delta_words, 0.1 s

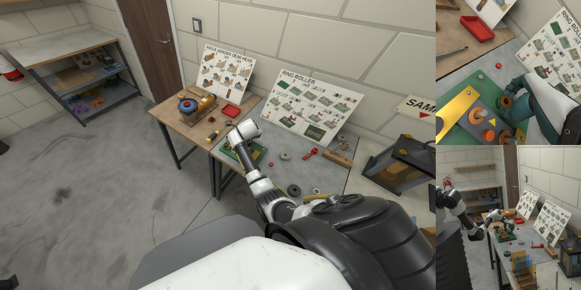R 170 657 546, 4 100 1, 48 -2 88, 26, tips 15 25 125, 24 66 125, 6 65 125, -10 43 56, -22 42 51. Base. Head -22 52. Camera 701, 0 79 61, 100 0 0

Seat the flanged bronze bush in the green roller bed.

R up 3 tipaway 0 open 9t500495500i500506500m500507500r500499500l501500500 B500500500
